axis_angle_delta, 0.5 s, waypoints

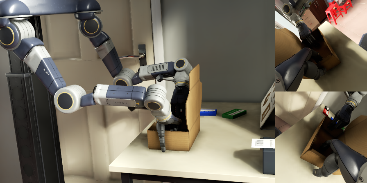R 527 22 16, 2 3 -100, -15 99 3, 74, tips 15 3 124, 24 91 125, 6 93 125, -10 40 67, -23 39 60. L 482 216 43, 4 -2 -100, -24 97 -3, 11, tips 16 -33 124, 23 -60 124, 6 -60 124, -11 -45 58, -21 -41 52. Base. Camera 1125 -1115 498, -52 83 -21, 85 51 -7

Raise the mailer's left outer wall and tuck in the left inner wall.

right position: -0.3 -0.4 -1.4; rotation: -0.76 0.62 -0.22 2.1; gripper: 7.8; thumb: 0.0 0.0 0.0; index: 0.0 0.0 -0.1; middle: 0.2 0.8 0.2; ring: 0.0 0.0 0.0; little: 0.0 -0.3 0.0
left position: -0.1 0.2 -1.8; rotation: 0.80 0.58 0.14 4.1; gripper: 0.0; thumb: 0.0 -1.2 -0.3; index: 0.0 0.2 0.0; middle: 0.0 0.3 -0.1; ring: 0.0 0.1 -0.2; little: 0.0 -0.1 -0.1
base: 0.0 0.0 0.0
